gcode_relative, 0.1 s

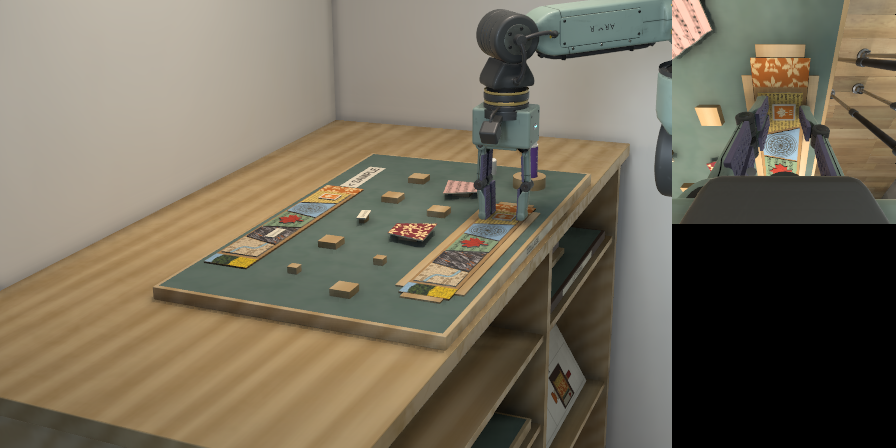R 498 -165 42, 0 0 -100, -99 14 0, 39. Camera 261 1292 527, 30 -89 -33, -95 -31 -4

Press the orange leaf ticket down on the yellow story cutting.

G91 G1 X0.0 Y0.0 Z3.5
